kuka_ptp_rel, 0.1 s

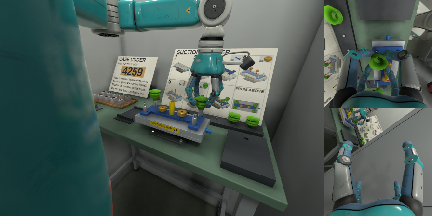R joints 19 36 20 121 101 -78 48, 420 -253 300, 39 91 -17, 91 -36 20, 126, tips 0 -73 123, 72 0 123, 0 72 123, -72 0 123. L joints 60 73 -57 115 -92 89 -53, 409 323 123, -1 0 -100, -29 -96 0, 40, tips 0 26 123, 26 0 122, 0 -28 123, -27 0 123. Torso joints 504. Base. Head 59 23. Camera 124 79 253, 47 79 -40, 86 -52 0

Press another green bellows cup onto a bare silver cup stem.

L: GRIP(50.3)
